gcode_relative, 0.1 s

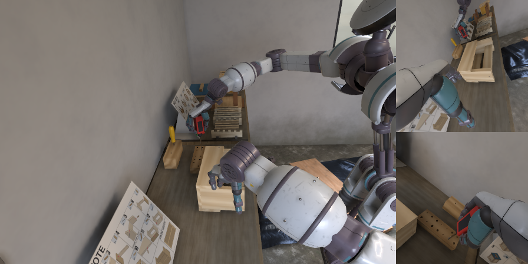R 733 -279 1016, 1 3 -100, 99 15 1, 35, tips 7 28 151, 30 79 154, 7 88 155. L 567 296 1083, 0 0 -100, -53 85 0, 115, tips 21 10 153, 30 -125 154, 6 -125 155. Base. Camera 536 945 1704, 14 -86 -49, -99 -11 -9

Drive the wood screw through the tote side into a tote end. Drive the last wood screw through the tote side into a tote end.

T1 G91 G1 X0.0 Y0.0 Z0.0 A0.0 B0.0 C0.0 S19.6
T2 G91 G1 X0.0 Y0.0 Z0.0 A0.0 B0.0 C0.0 S114.8
